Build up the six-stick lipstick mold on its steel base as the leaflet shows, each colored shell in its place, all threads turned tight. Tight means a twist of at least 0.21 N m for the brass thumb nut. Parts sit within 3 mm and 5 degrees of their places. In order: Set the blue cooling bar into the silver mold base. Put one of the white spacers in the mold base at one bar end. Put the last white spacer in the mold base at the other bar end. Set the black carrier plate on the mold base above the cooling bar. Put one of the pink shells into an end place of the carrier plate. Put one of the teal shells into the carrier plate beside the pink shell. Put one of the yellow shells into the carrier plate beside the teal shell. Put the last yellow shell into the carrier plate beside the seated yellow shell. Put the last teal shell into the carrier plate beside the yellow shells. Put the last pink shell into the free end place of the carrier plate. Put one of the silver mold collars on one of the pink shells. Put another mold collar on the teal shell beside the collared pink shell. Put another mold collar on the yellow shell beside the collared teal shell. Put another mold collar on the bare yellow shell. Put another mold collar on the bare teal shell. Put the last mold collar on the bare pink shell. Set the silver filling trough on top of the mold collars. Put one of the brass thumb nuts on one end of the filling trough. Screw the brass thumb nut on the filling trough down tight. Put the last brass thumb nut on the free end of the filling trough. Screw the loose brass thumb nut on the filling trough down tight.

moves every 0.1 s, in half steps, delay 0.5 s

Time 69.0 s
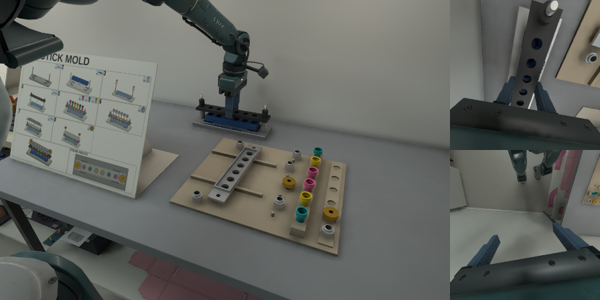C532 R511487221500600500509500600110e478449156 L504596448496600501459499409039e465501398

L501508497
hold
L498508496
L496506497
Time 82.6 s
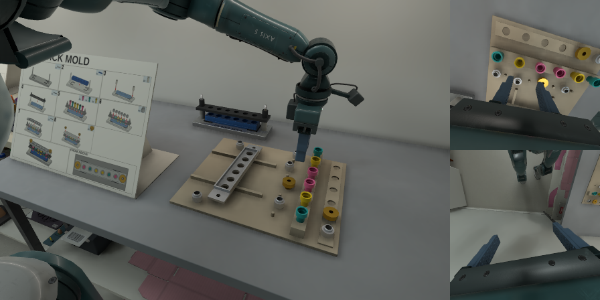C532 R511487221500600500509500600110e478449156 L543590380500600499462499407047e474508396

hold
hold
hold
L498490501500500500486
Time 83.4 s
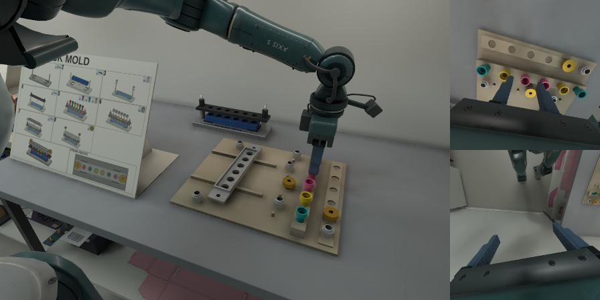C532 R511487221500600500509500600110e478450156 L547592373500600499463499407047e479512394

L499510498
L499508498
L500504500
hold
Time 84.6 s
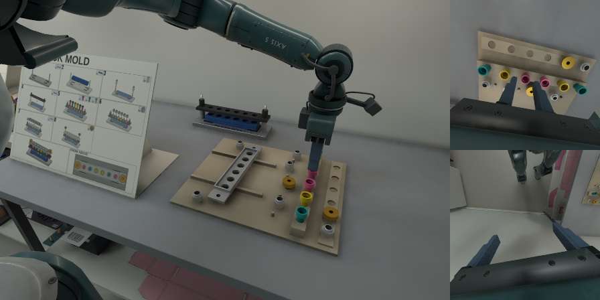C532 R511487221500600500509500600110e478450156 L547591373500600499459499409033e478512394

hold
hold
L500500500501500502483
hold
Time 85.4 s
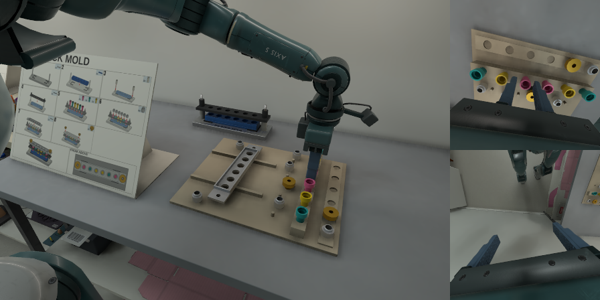C532 R511487221500600500509500600110e478450156 L547597373500600499459499409033e479514393

L500500500500500500494
hold
L500498500
L500492500
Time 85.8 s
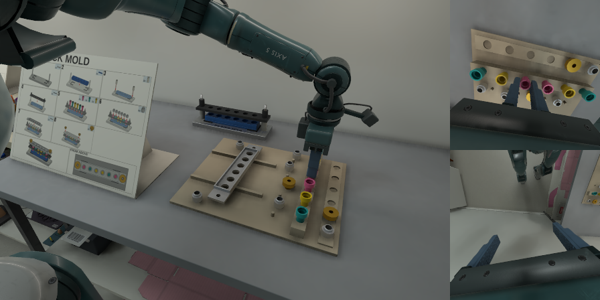C532 R511487221500600500509500600110e478450156 L547597373500600499459499409021e479514393

L500482500
L500470500
L496462505
L477462530
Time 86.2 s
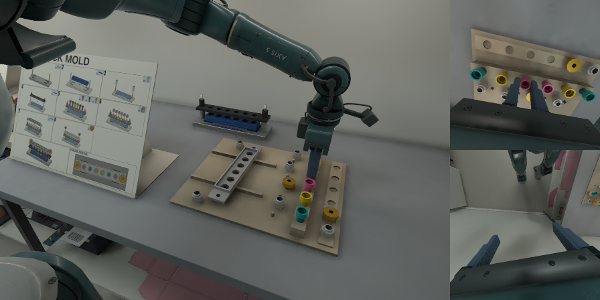C532 R511487221500600500509500600110e478450156 L547597373500600499459499409021e479514393

L457468559
L442478578
L436484584
L435488586
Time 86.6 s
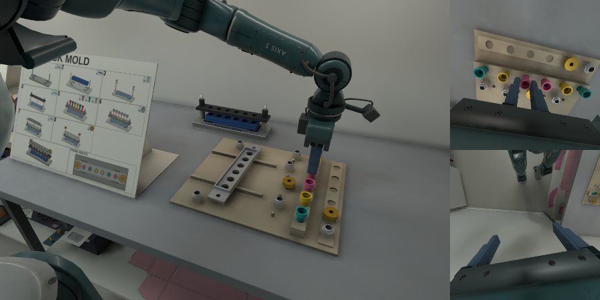C532 R511487221500600500509500600110e478450156 L547592373500600499459499409021e478511394

L435488586
L433490587
L435490586
L435492586
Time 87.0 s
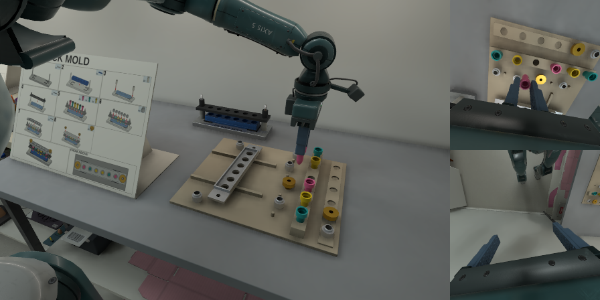C532 R511487221500600500509500600110e478450156 L539587383500600499459499409021e470504397

L436492588
L435492586
L437492585
L435492586
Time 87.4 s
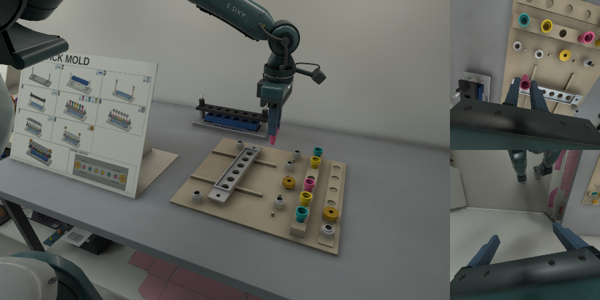C532 R511487221500600500509500600110e478450156 L526584401500600499459499409021e460492399

L435494586
L437494585
L439494582
L444496575
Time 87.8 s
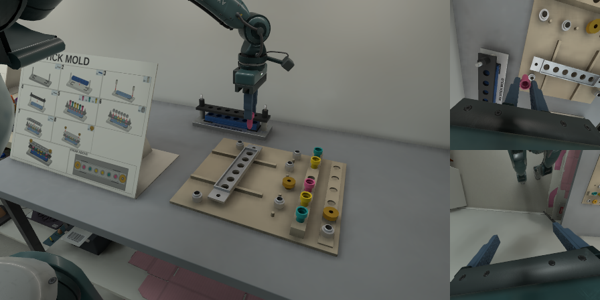C532 R511487221500600500509500600110e478450156 L513583419500600499459499409021e455484399

L450500565
L462502552
L468502542
L476504528
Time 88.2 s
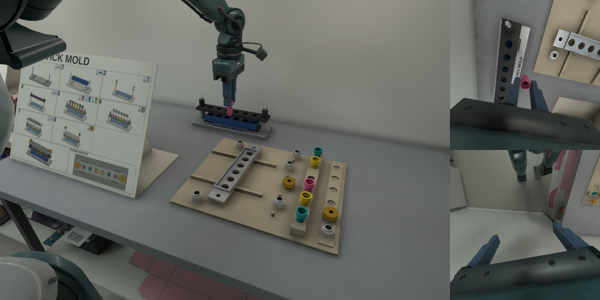C532 R511487221500600500509500600110e478450156 L498581440500600499459499409021e452483398

L485506519
L494504510
hold
hold
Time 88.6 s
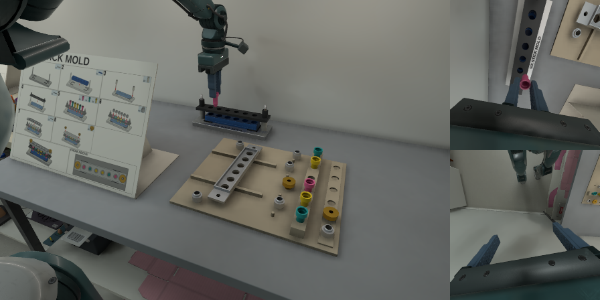C532 R511487221500600500509500600110e478450156 L489581453500600499459499409021e454487399

hold
hold
L500508500
L500518500
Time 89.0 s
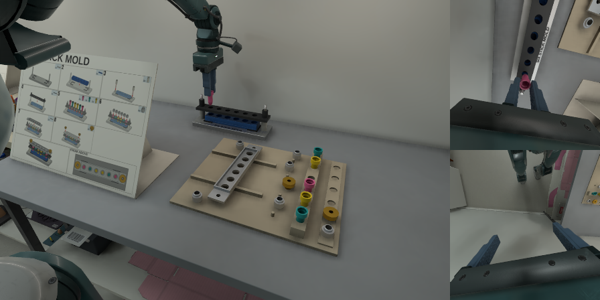C532 R511487221500600500509500600110e478450156 L486582456500600499459499409021e455489399

L502528499
L500534500
L500536500
L500534500
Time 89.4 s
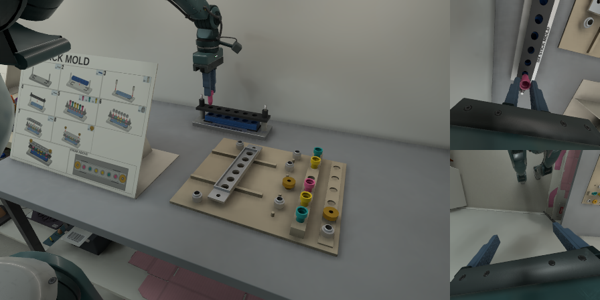C532 R511487221500600500509500600110e478450156 L486582456500600499459500409021e455489399

L500526500
L500520500
hold
hold
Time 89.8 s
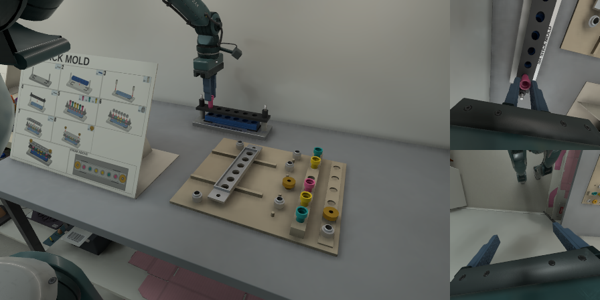C532 R511487221500600500509500600110e478450156 L487587456500600499459499409021e457492399

hold
L500500500500500500513
hold
hold
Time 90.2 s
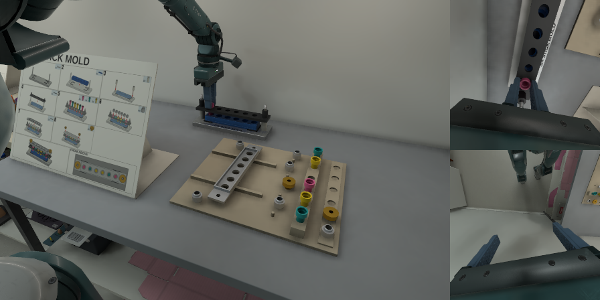C532 R511487221500600500509500600110e478450156 L486593456500600499459500409021e460496399

hold
L500494500
L500482500
L512476489
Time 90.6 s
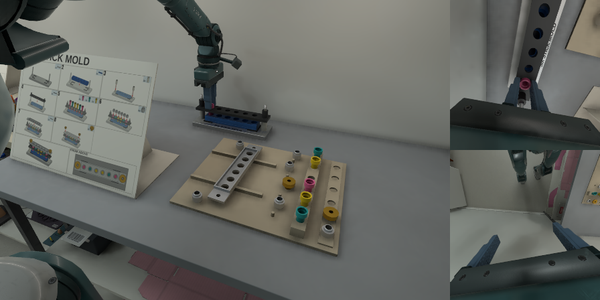C532 R511487221500600500509500600110e478450156 L487593456500600499459500409025e460496399

L533476469
L557484450
L575492436
L584500428
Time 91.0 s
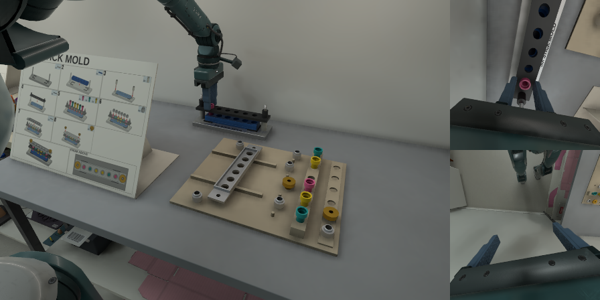C532 R511487221500600500509500600110e478450156 L487593456500600499459500409034e460496399

L584504428
L584506428
L583506427
L587506425
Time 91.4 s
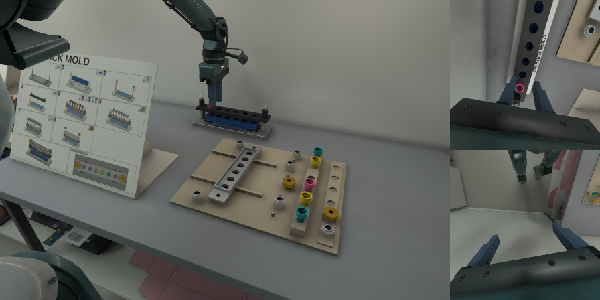C532 R511487221500600500509500600110e478450156 L495588449500600500459500409034e457490399

L585506426
L585506426
L584506428
L584506428
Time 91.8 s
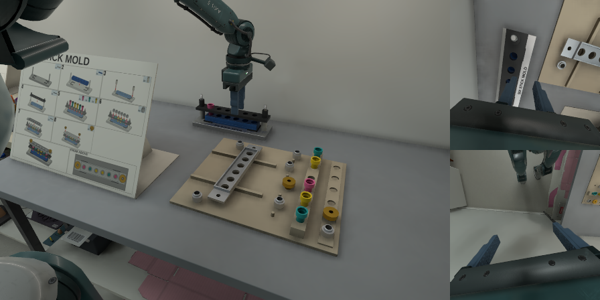C532 R511487221500600500509500600110e478450156 L510588435500600500459500409034e459491399

L581504430e554538487
L577504432e557532484
L570504440
L559506449
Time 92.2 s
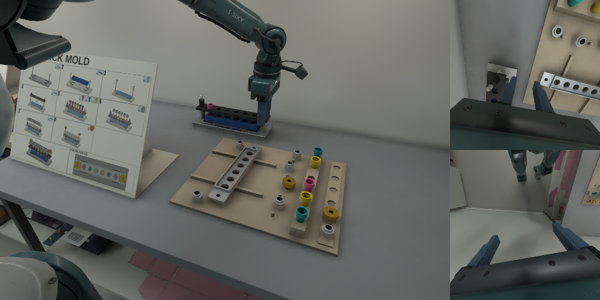C532 R511487221500600500509500600110e478450156 L527590420500600500459500409034e464498399

L548504459
L536502470
L525502478
L516500487
